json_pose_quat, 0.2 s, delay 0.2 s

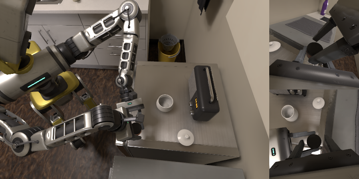R 500 208 154, 18 38 -91, 90 -43 0, 70. L 495 211 132, 82 -39 -42, -43 -90 0, 48. Camera 653 125 748, -43 28 -86, 63 77 -6
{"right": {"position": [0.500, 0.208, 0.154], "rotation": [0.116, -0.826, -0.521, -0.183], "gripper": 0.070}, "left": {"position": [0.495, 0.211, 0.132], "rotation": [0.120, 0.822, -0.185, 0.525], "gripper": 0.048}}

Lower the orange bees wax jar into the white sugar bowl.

{"right": {"rotation": [0.115, -0.828, -0.517, -0.183], "gripper": 0.034}, "left": {"gripper": 0.040}}
